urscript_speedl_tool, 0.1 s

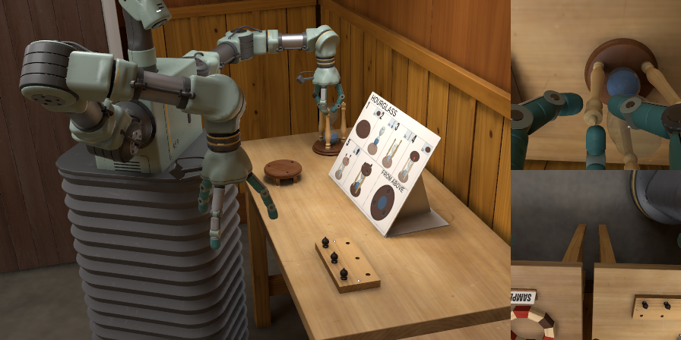R -82 590 1070, 0 100 0, 29 0 96, 142, tips 0 -82 147, 71 41 147, -71 41 147. L 200 746 2088, 2 100 -5, -65 5 75, 25, tips 0 20 146, 19 -10 146, -17 -10 146. Base. Camera 1710, -2 42 91, 100 6 0

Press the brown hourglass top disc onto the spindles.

speedl(in_tool([0.000, 0.000, 0.000, 0.00, 0.00, 0.00]), a=5) # right
rq_move(0) # right
set_thumb([0.000, 0.000, 0.000]) # right
set_index([0.000, 0.000, 0.000]) # right
set_middle([0.000, 0.000, 0.000]) # right
speedl(in_tool([0.000, 0.000, 0.000, 0.00, 0.00, 0.00]), a=5) # left
rq_move(201) # left
set_thumb([0.000, 0.027, 0.009]) # left
set_index([0.024, -0.010, -0.003]) # left
set_middle([-0.018, -0.015, 0.007]) # left
set_base([0.000, 0.000, 0.00])
